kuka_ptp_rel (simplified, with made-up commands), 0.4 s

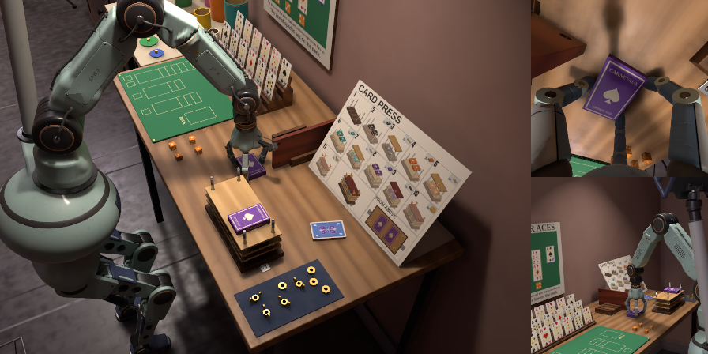R joints 16 26 110 5 35 159, 424 -128 18, 0 0 -100, -100 -2 0, 76, tips 0 -47 147, 40 24 147, -38 23 146. Torso joints 228. Base. Camera -28 -1146 1079, 32 63 -71, 89 -45 0

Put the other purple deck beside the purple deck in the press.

PTP_REL {A1 0.16, A2 -0.76, A3 0.05, A4 -0.03, A5 0.70, A6 -0.10}
GRIP(56.8)
SET_thumb({thumb_x 0.0, thumb_y 9.3, thumb_z -1.8})
SET_index({index_x -3.0, index_y -3.0, index_z -1.7})
SET_middle({middle_x 3.7, middle_y -2.8, middle_z -1.7})
